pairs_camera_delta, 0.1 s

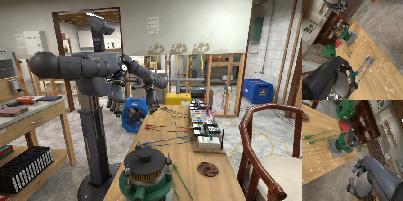R -157 69 741, -29 94 17, 34 27 -90, 7, tips 18 31 107, 18 64 108, 7 43 74, -10 40 66, -21 39 60. L 10 84 1003, 23 93 27, 2 -29 96, 0, tips 18 -35 105, 19 -56 107, 6 -45 63, -10 -43 56, -22 -42 51. Base. Camera 532, -3 -95 -30

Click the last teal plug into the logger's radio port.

R: thumb thumb_x=+0 thumb_y=-1 thumb_z=+0 index index_x=+0 index_y=+0 index_z=+0 middle middle_x=+0 middle_y=+0 middle_z=+0 ring ring_x=+0 ring_y=+0 ring_z=+0 little little_x=+1 little_y=+0 little_z=-1 | L: position x=+48 y=-32 z=+27 rotation rx=+0.1 ry=+3.7 rz=-8.5 grip=-1 thumb thumb_x=+2 thumb_y=-14 thumb_z=-8 index index_x=+3 index_y=+13 index_z=-8 middle middle_x=+0 middle_y=+0 middle_z=+1 ring ring_x=+0 ring_y=+0 ring_z=+0 little little_x=+1 little_y=+1 little_z=+1 | base forward=+0 left=+0 turn_left=+0.0
